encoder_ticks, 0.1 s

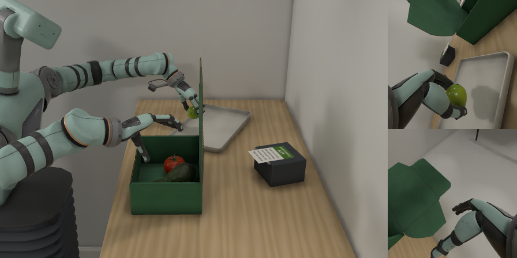R joints 13 104 20 131 70 -34 62, 502 -241 1120, 58 27 -76, 69 33 65, 81, tips 13 -10 103, 18 89 104, 3 90 105. L joints 39 76 -12 102 103 -65 -9, 578 349 936, 32 7 -95, -66 74 -17, 40, tips 13 -10 104, 18 -64 105, 3 -62 105. Torso joints 170. Base. Camera 571 -1232 1627, 0 90 -43, 100 0 0
2201,3231,2273,3541,2844,1658,2757,81,13,-10,103,18,89,104,3,90,105,2490,2914,1910,3208,3216,1305,1946,40,13,-10,104,18,-64,105,3,-62,105,170,0,0,2048

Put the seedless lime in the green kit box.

2201,3231,2277,3540,2851,1656,2753,81,13,-10,103,18,89,104,3,90,105,2550,2915,1892,3277,3248,1245,1983,26,13,-24,103,17,-55,103,4,-57,104,168,0,0,2048
